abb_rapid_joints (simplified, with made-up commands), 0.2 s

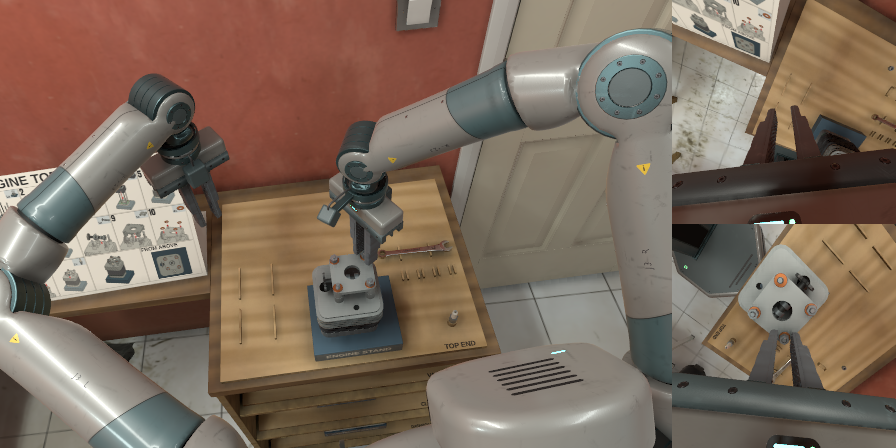R joints 140 -4 -130 102 -36 53 124, 493 69 233, -1 0 -100, 84 54 -1, 20. L joints 109 53 -89 99 -76 103 -100, 584 347 284, 0 0 -100, 54 -84 0, 22. Torso joints 633. Base. Camera -5 151 1017, 59 -4 -81, -12 -99 -4
T_ROB_R: MoveAbsJ [139.5,-3.9,-130.1,102.5,-35.8,52.5,124.4], v10, fine, tool0;
T_ROB_R: g_MoveTo 19.8;
T_ROB_L: MoveAbsJ [108.7,53.4,-89.2,99.4,-76.4,103.4,-100.0], v10, fine, tool0;
T_ROB_L: g_MoveTo 21.9;
Set_torso [633.4];
Set_base [0.0,0.0,0.0];

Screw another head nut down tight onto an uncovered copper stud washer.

T_ROB_R: MoveAbsJ [133.8,0.4,-122.6,102.7,-46.3,58.3,95.5], v150, fine, tool0;
Set_base [0.0,-0.1,0.0];
